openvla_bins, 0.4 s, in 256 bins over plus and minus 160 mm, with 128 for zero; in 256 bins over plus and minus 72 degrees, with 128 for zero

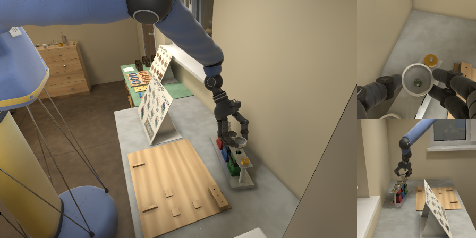R 253 86 830, 41 91 2, -82 38 -42, 44, tips 0 -34 176, 15 35 178, -15 30 178. Base. Camera 1471, -4 -84 -54

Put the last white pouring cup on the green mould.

129 139 135 128 128 128 48 128 128 128 128 128 128 128 128 128 128 128 128
